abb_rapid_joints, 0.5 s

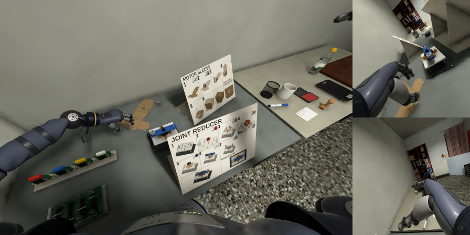R joints 46 87 -6 131 35 -93 120, 470 -468 584, 91 -5 -40, 8 -95 31, 96, tips 15 -12 123, 21 106 124, 4 106 125, -13 107 122, -28 104 102. L joints 36 64 -54 98 113 -38 -59, 510 230 113, 15 -29 -95, -44 84 -32, 45, tips 15 -17 124, 24 -77 125, 6 -77 125, -10 -40 66, -22 -39 60. Torso joints 672. Base. Camera 125 -5 654, 62 -4 -79, -6 -100 0
T_ROB_R: MoveAbsJ [46.0,87.4,-5.6,131.4,35.5,-92.6,120.0], vmax, fine, tool0;
T_ROB_R: g_MoveTo 96.0;
T_ROB_R: Set_thumb [14.9,-12.0,123.1];
T_ROB_R: Set_index [21.1,105.7,124.2];
T_ROB_R: Set_middle [3.9,106.3,125.3];
T_ROB_R: Set_ring [-12.6,106.7,121.6];
T_ROB_R: Set_little [-28.2,104.4,102.2];
T_ROB_L: MoveAbsJ [36.1,63.7,-53.7,98.5,113.0,-38.0,-59.3], vmax, fine, tool0;
T_ROB_L: g_MoveTo 44.9;
T_ROB_L: Set_thumb [15.1,-17.0,124.1];
T_ROB_L: Set_index [23.9,-76.9,125.4];
T_ROB_L: Set_middle [6.3,-77.0,125.2];
T_ROB_L: Set_ring [-9.8,-39.9,66.1];
T_ROB_L: Set_little [-21.7,-39.1,59.6];
Set_torso [671.6];
Set_base [0.0,0.0,0.0];

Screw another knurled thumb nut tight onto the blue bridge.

T_ROB_R: MoveAbsJ [44.7,89.1,-5.1,131.4,36.3,-91.4,121.3], vmax, fine, tool0;
T_ROB_L: MoveAbsJ [36.2,63.6,-53.7,98.4,112.9,-38.0,-59.1], vmax, fine, tool0;
T_ROB_L: g_MoveTo 45.1;
T_ROB_L: Set_thumb [15.2,-16.8,124.1];
T_ROB_L: Set_index [23.9,-77.0,125.4];
T_ROB_L: Set_middle [6.2,-77.1,125.2];
T_ROB_L: Set_ring [-9.9,-39.9,66.1];
T_ROB_L: Set_little [-21.5,-39.1,59.7];
Set_base [0.0,0.0,-7.9];
